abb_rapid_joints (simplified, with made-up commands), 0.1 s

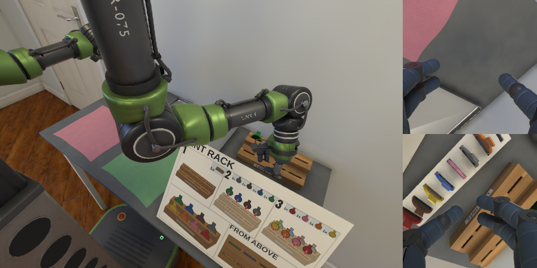R joints 42 -4 95 -27 -97 -77, 329 -470 144, 19 11 -98, 81 54 22, 16, tips 0 -17 145, 12 16 146, -12 16 146. L joints -10 -13 103 -31 -50 -132, 473 197 168, 17 0 -99, 89 42 15, 69, tips 0 44 146, 12 -43 147, -12 -43 147. Torso joints 845. Base. Camera -113 -402 661, 65 23 -72, 40 -91 7
T_ROB_R: MoveAbsJ [41.7,-4.3,95.1,-26.9,-96.6,-77.0], v10, fine, tool0;
T_ROB_R: g_MoveTo 16.0;
T_ROB_R: Set_thumb [0.0,-17.0,145.4];
T_ROB_R: Set_index [11.5,16.3,146.1];
T_ROB_R: Set_middle [-11.5,15.8,146.2];
T_ROB_L: MoveAbsJ [-10.4,-12.9,103.3,-30.8,-50.1,-131.9], v10, fine, tool0;
T_ROB_L: g_MoveTo 69.5;
T_ROB_L: Set_thumb [0.0,43.6,145.7];
T_ROB_L: Set_index [11.5,-43.0,146.5];
T_ROB_L: Set_middle [-11.5,-43.0,146.5];
Set_torso [845.0];
Set_base [0.0,0.0,0.0];

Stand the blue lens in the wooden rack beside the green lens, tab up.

T_ROB_R: MoveAbsJ [45.1,-4.3,89.2,-25.6,-96.1,-65.3], v300, fine, tool0;
T_ROB_R: Set_thumb [0.0,-17.2,145.3];
T_ROB_R: Set_index [11.5,16.1,146.1];
T_ROB_R: Set_middle [-11.5,15.6,146.1];
T_ROB_L: MoveAbsJ [-10.4,-12.8,103.2,-30.8,-50.1,-131.8], v10, fine, tool0;
T_ROB_L: g_MoveTo 69.7;
T_ROB_L: Set_thumb [0.0,43.9,145.7];
T_ROB_L: Set_index [11.5,-43.3,146.8];
T_ROB_L: Set_middle [-11.5,-43.3,146.8];
